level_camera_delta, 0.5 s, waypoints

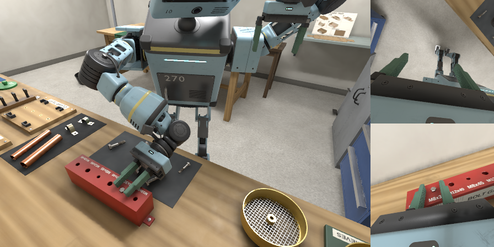R -146 423 313, -62 25 -75, -77 0 64, 33. L 280 152 624, 0 100 0, -100 0 8, 110. Base. Camera 504, 1 58 82, 100 -2 0

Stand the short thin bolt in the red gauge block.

R507476511505501494501 L500500500 B500500500
